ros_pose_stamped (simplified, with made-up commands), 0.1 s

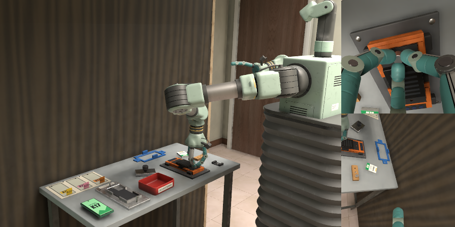R 469 -61 390, 41 85 -32, 91 -39 13, 142, tips 0 -82 147, 71 41 147, -71 41 147. L 413 274 44, 1 -1 -100, -39 92 -1, 8, tips 0 12 145, 10 -6 145, -10 -6 145. Camera -660 1285 648, 75 -61 -25, -63 -78 1
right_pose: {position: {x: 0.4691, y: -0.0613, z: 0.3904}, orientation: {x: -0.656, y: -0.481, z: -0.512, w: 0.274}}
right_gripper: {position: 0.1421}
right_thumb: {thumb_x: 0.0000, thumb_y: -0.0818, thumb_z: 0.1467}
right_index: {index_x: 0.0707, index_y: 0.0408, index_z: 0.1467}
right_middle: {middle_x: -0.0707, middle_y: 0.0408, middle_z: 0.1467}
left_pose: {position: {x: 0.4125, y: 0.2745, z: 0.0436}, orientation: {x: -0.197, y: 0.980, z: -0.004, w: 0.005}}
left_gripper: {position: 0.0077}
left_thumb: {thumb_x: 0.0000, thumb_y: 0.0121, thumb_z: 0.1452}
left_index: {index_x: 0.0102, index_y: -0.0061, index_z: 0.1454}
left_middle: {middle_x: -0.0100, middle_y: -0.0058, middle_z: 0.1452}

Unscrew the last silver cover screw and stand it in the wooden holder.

right_pose: {position: {x: 0.4691, y: -0.0613, z: 0.3905}, orientation: {x: -0.656, y: -0.482, z: -0.513, w: 0.274}}
left_pose: {position: {x: 0.4130, y: 0.2755, z: 0.0433}, orientation: {x: -0.509, y: 0.861, z: -0.002, w: 0.005}}
left_gripper: {position: 0.0000}
left_thumb: {thumb_x: 0.0000, thumb_y: 0.0028, thumb_z: 0.1405}
left_index: {index_x: -0.0034, index_y: 0.0011, index_z: 0.1374}
left_middle: {middle_x: 0.0029, middle_y: 0.0031, middle_z: 0.1365}
